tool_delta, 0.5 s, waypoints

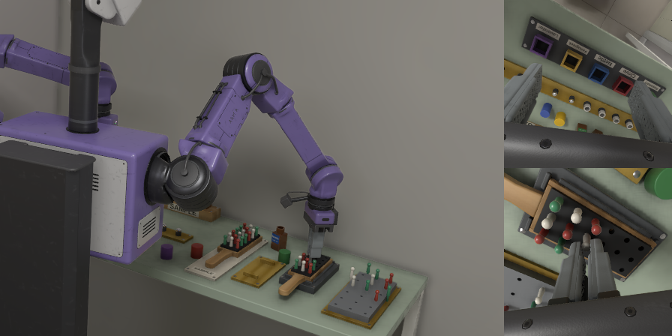R 238 772 1738, 1 100 0, -24 0 97, 9. L -343 615 1836, 0 100 0, -99 0 17, 94. Base. Camera 847, 3 31 95, 99 -10 0

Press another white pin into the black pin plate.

R500500509500500500491 L500500500 B500500500
